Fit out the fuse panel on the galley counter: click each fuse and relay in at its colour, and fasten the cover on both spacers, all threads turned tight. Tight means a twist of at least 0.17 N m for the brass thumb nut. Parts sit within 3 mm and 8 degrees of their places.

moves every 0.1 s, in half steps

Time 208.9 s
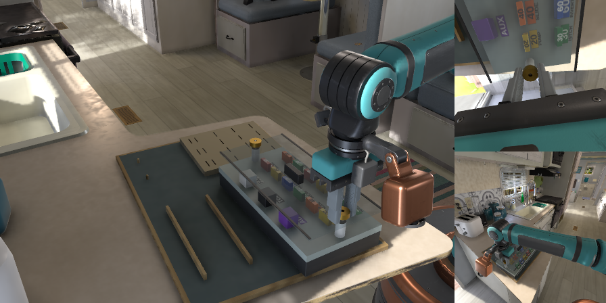C530 R545626410500600500584500554024

R503498499500644500500
R502498501500644500500
R500498500500644502500
R500498500500644502500
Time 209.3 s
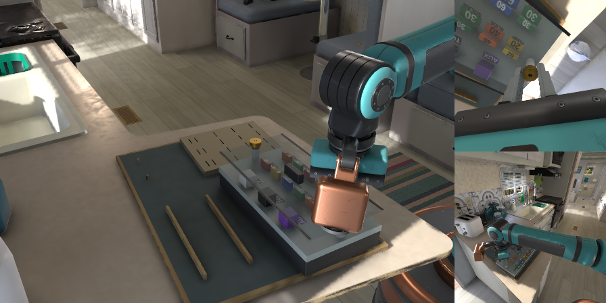C530 R545626410500600500596500474024

R500498500501644502500
R500498500501644502500
R500498500501644501500
R500500500500644500500
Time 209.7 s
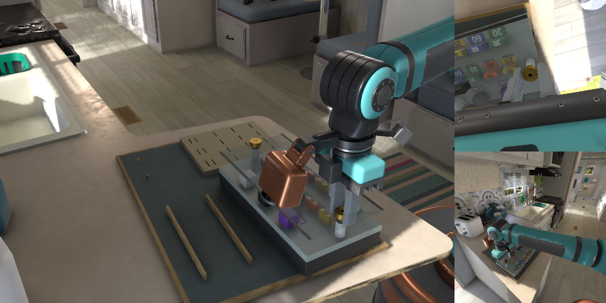C530 R545626410500600500536500407024

R500500500499644502500
R500500500500644502500
R500500500500644500500
R500500500500644500500
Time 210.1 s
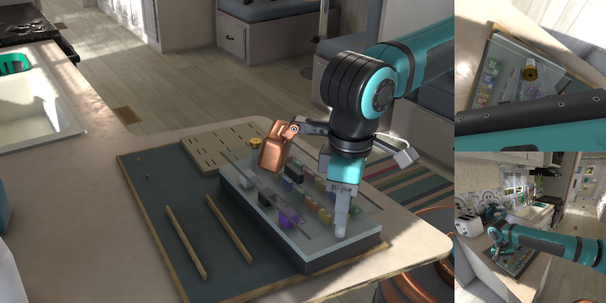C530 R545626409500600500464500407024

R501500502500644500500
R500500503501644502500
R500500503500642500500
R501500503500642500500
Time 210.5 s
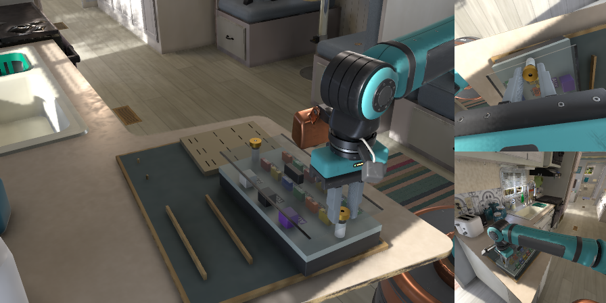C530 R545626409500600500404500474024

R501500502500644500500
R502500502500644500500
R500500502500620500500
R501500502500574500500
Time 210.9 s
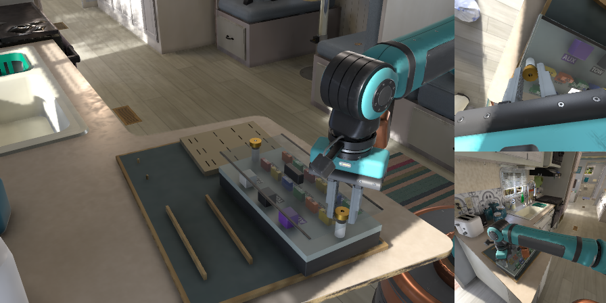C530 R545626409500600500414500551024

hold
R501500502500510500500
hold
hold
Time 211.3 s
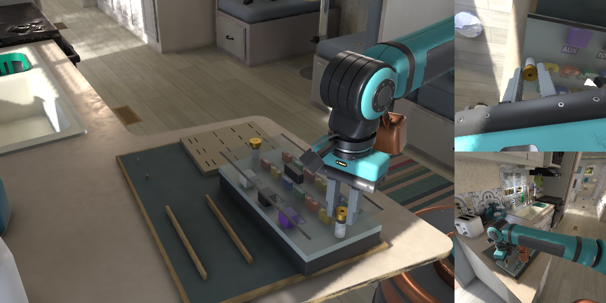C530 R545626409500600500423500564024

hold
R501496502500498500510
R501494502500490500508
R503492500500452500500
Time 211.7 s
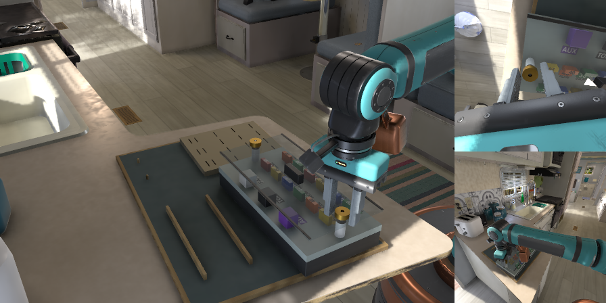C530 R545626409500600500422500563032

R504494502500408500500
R503496500500374500500
R503498501500360500500
R502498501500358500500
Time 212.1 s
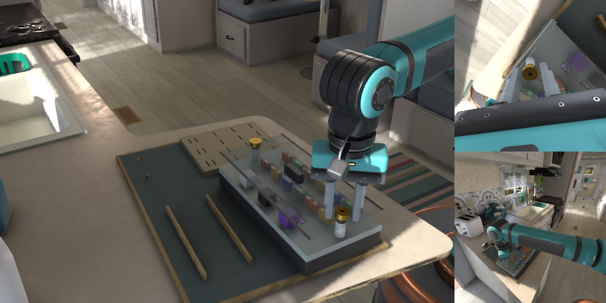C530 R545626409500600500400500507032

R502498502500356500500
R502496502500356502500
R502496501499356502500
R502496501499356502500
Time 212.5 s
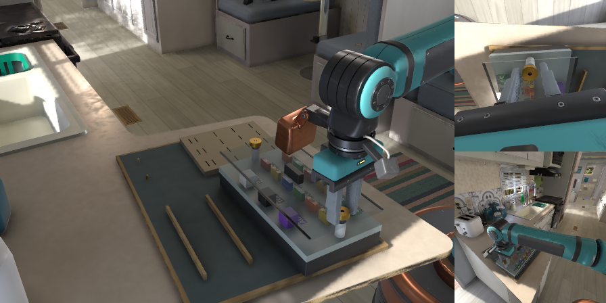C530 R545626409500600500428500431032

R503498500500356500500
R503498501500356500500
R503498501500356500500
R502496502498356500500
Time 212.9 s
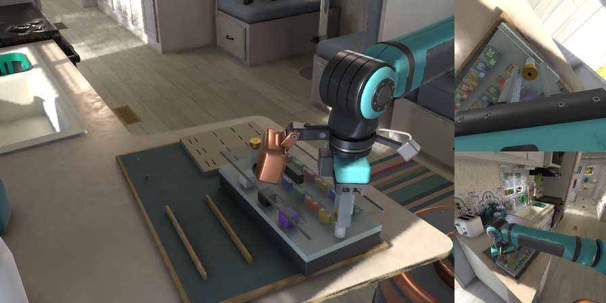C530 R545626409500600500492500400032

R502496502498356500500
R502498500500356500500
R502498501500356500500
R502498501500356500500
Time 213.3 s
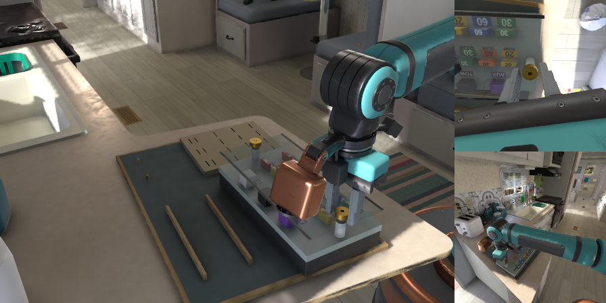C530 R545626409500600500569500427032

R501498502500358500500
R501498502500358500500
R502498501499356498500
R502498500500356498500
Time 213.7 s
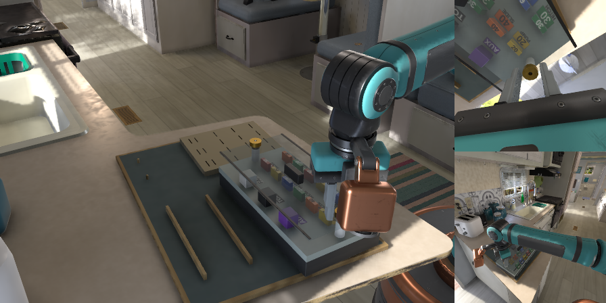C530 R545626409500600500599500512032

R502496500500356498500
R502496501500356500500
R502496501500356500500
R501498501500356500500
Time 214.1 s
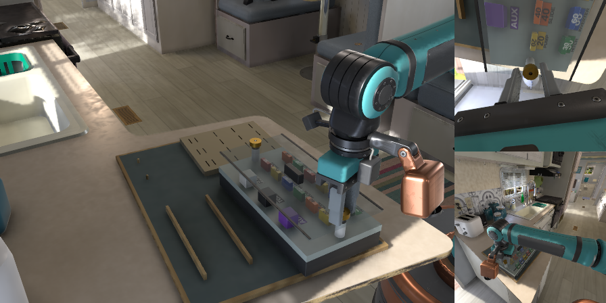C530 R545626409500600500558500582032

R501498502500356500500
R503498501500356500500
R502498502500364500500
R502498500502404500500
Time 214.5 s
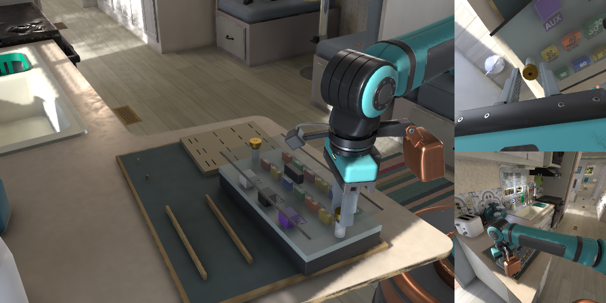C530 R545626409500600499479501598032

R502498500502448498500
hold
R502498501500496500500
hold
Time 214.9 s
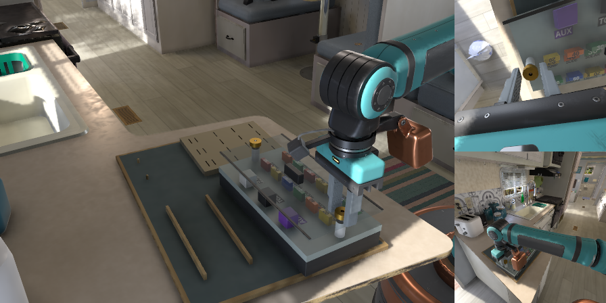C530 R545626409500600500457500590032

R502496501500500500468
R502496501500500500500
hold
hold
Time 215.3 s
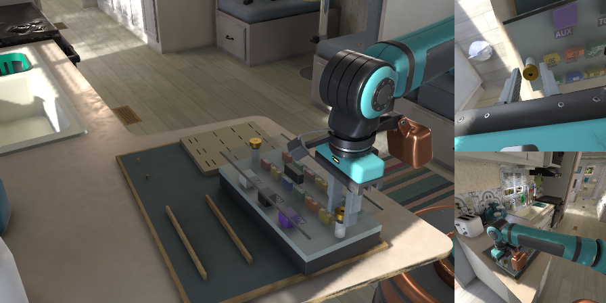C530 R545626409500600500457500590032

hold
hold
hold
hold
R502498501500508500500
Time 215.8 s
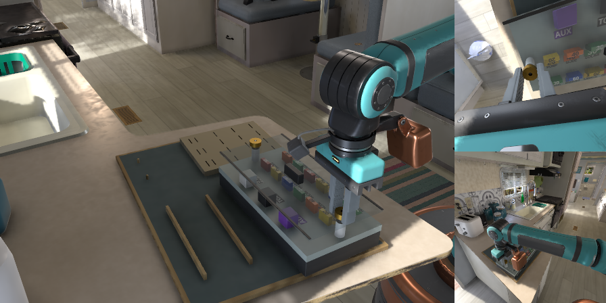C530 R545626409500600500457500590023

R502498501500546500500
R502498501500592500500
R502498501500626500500
R502498500500640500500
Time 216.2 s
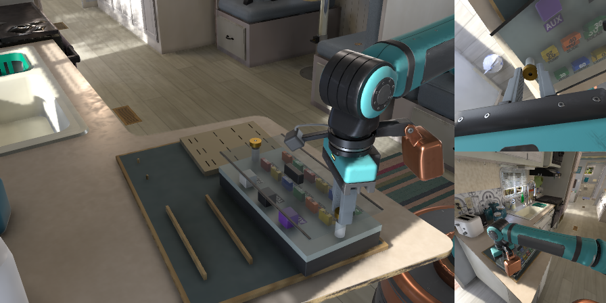C530 R545626410500600500496500600023

R502498500500642500500
R502498500500644500500
R502498499500644500500
R503498501500644500500
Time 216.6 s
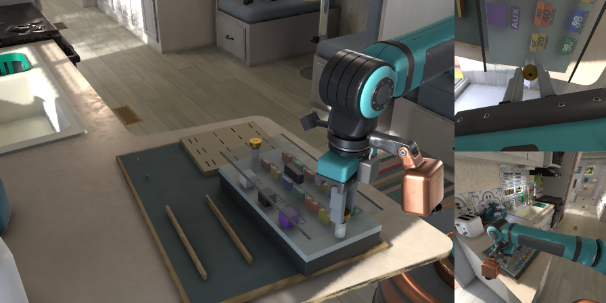C530 R545626410500600500564500577023

R503498500499644501500
R503498499499644502500
R503498499499644502500
R502498498500644502500
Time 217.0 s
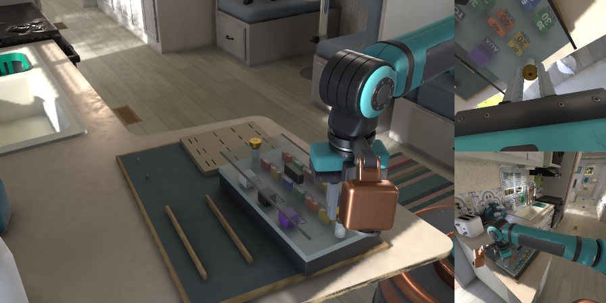C530 R545626410501600500600499494023

R502498498500644502500
R502498499501644502500
R500498500501644502500
R500498500501644502500
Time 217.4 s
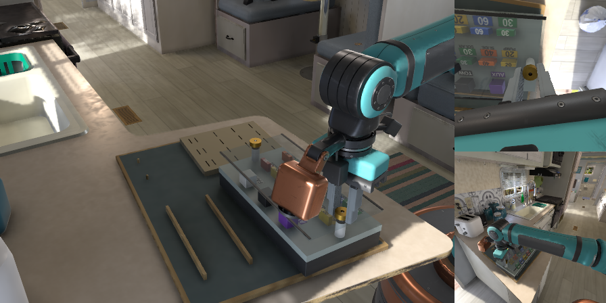C530 R545626410501600500563500422023

R500498500502644501500
R500498500501644503500
R500498500501644502500
R500498500500644502500
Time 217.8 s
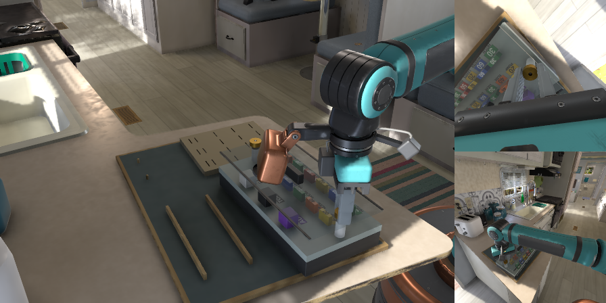C530 R545626409500600500484500401023

R500500500500644500500
R500500500500644500500
R500500500500644500500
R501500501500644500500
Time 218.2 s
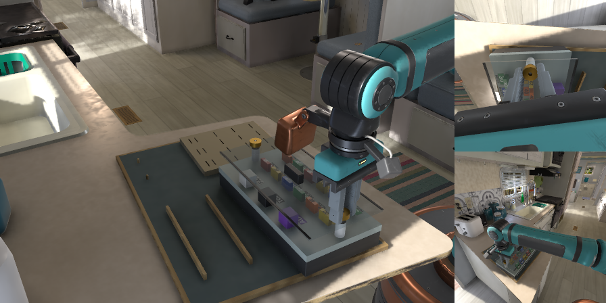C530 R545626409500600500416500445023

R502500501500644500500
R502500501500642500500
R502500502500642500500
R502500502500636500500
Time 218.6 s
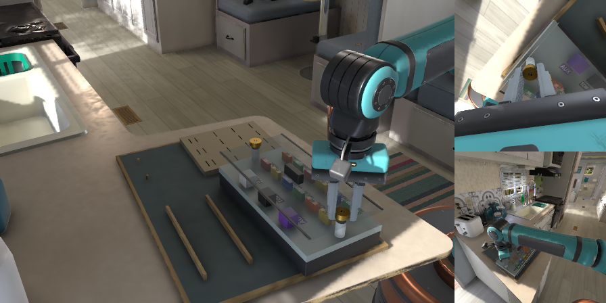C530 R545626409500600500401500515023

R502500501500598500500
R501500502500554500500
hold
hold
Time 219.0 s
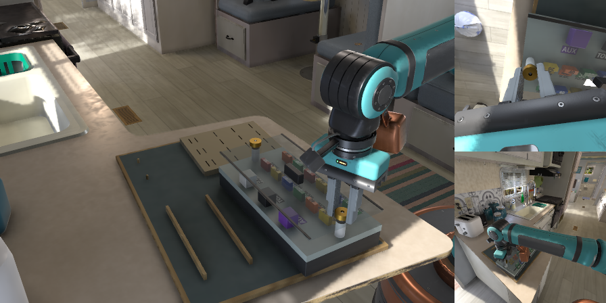C530 R545626409500600500422500563023

hold
hold
R503498500500498500510
R503498500500498500509
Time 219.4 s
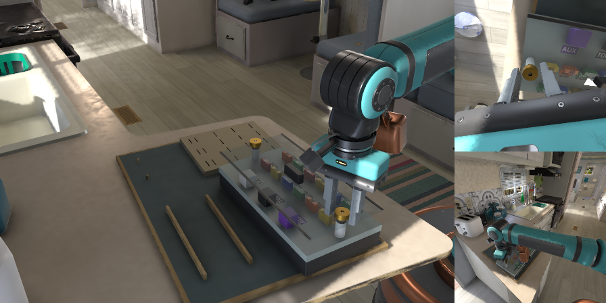C530 R545626409500600500423500564034

hold
R501496502500500500500
R501496502500476500500
R501498502500432500500
R503498500500388500500
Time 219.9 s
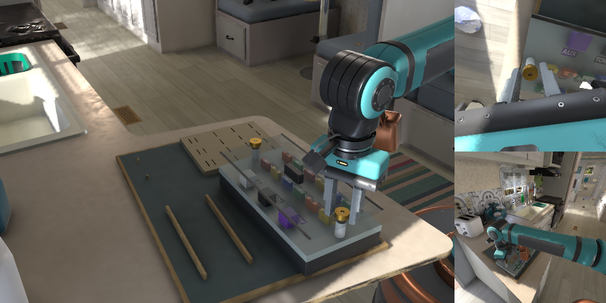C530 R545626409500600500415500553032

R503498501500364500500
R503496501500358500500
R502498502500356500500
R502498502500356502500
